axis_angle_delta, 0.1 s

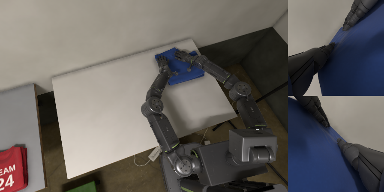R 751 -36 8, 19 9 -98, 89 41 21, 25, tips 47 87 62, 23 121 82, 4 129 85, -15 122 82, -34 103 71. L 733 109 8, 21 -3 -98, -97 16 -21, 25, tips 47 -87 63, 23 -121 82, 3 -129 85, -15 -122 82, -34 -103 71. Base. Camera 87 400 1080, 39 -9 -92, -21 -98 1

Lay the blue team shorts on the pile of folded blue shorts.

right position: -0.1 -0.1 -0.3; rotation: -0.38 0.93 -0.03 1.0; gripper: 1.1; thumb: 0.0 0.0 0.0; index: 0.1 0.2 -0.5; middle: 0.0 -0.9 0.9; ring: 0.0 -0.1 0.1; little: 0.0 0.0 0.0
left position: -0.2 -0.1 -0.3; rotation: 0.17 0.98 -0.09 1.3; gripper: 1.0; thumb: 0.0 0.0 0.0; index: 0.1 0.4 0.5; middle: 0.1 0.7 0.8; ring: 0.0 0.1 0.2; little: 0.0 0.0 0.0
